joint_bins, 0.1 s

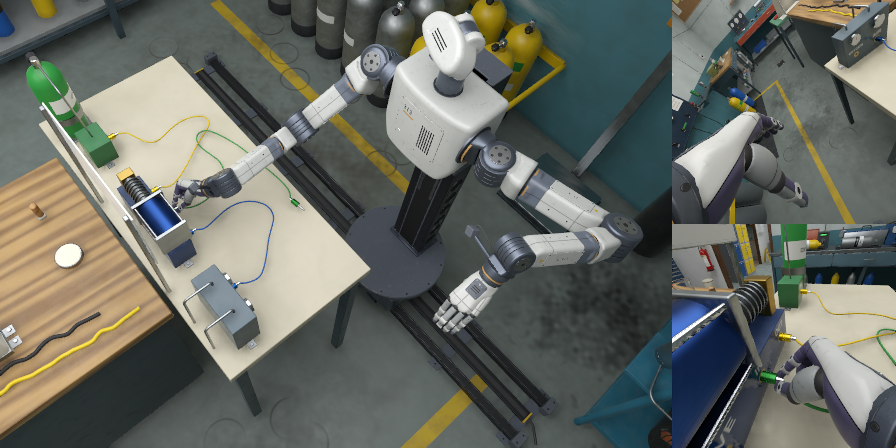R joints 37 20 -20 67 -18 -73 118, 729 -396 55, 64 -1 -77, -2 -100 0, 0, tips 13 37 125, 16 56 127, 6 44 63, -10 41 57, -22 41 52. L joints 81 103 -61 128 87 -72 28, 397 419 319, 0 0 -100, -100 0 0, 96, tips 15 12 123, 21 -106 124, 4 -106 125, -13 -107 122, -28 -104 102. Torso joints 759. Base. Camera 966 510 1567, -34 -32 -88, -76 65 6

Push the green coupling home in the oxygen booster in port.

126 129 129 131 128 127 128 0 128 128 128 128 128 128 128 128 128 128 129 128 128 129 127 128 128 128 128 128 128 128 255 128 128 128 128 128 128 128 128 128 128 128 128 128 128 128 128 128 128 128
